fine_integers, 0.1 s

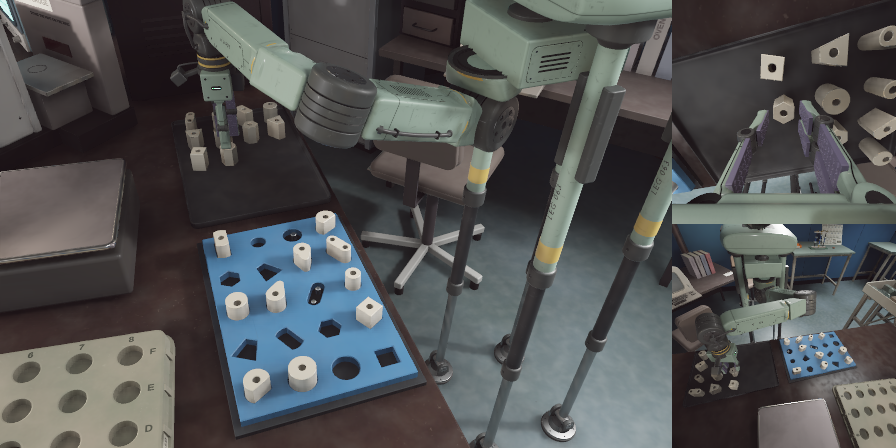R 659 -214 72, 0 0 -100, -23 -97 0, 38. Base. Camera 753 801 659, -23 -73 -64, -95 31 0
65926,-21416,7156,31160,-3623,-9,3837,0,0,0

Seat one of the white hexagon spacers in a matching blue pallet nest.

65926,-21416,6456,31144,-3629,2,3837,3,-10,-1
